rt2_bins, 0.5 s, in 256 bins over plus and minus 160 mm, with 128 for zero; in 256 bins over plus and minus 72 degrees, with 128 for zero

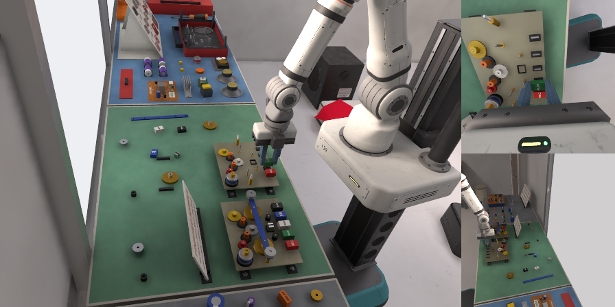R 384 -22 60, -1 0 -100, -98 18 1, 27. Base. Camera 852 659 730, -35 -69 -63, -92 37 10

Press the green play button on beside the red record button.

0 128 128 124 128 128 127 252 128 128 128
